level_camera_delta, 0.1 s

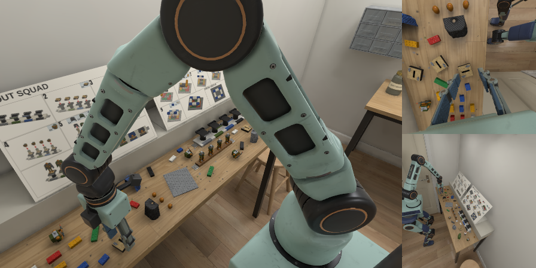R -213 581 296, 0 100 -1, 87 0 -50, 54. Base. Camera 635, 1 61 79, 100 -1 0

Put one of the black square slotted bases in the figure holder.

R498502502500499500500
